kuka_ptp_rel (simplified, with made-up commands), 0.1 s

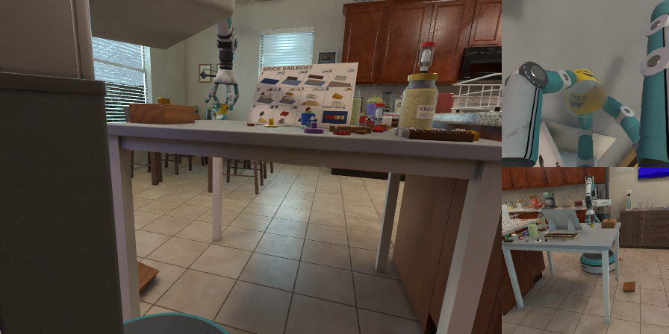R joints -47 59 66 6 46 39, 539 534 925, 5 16 -99, 100 6 6, 40, tips 0 -29 146, 97 -32 142, 16 23 146, -16 22 147, -90 -29 145. Torso joints 760. Base. Camera -91 -486 888, 60 77 -21, 79 -61 3

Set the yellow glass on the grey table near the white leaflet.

PTP_REL {A1 -0.25, A2 0.64, A3 -0.31, A4 -0.69, A5 -0.42, A6 0.88}
GRIP(25.1)
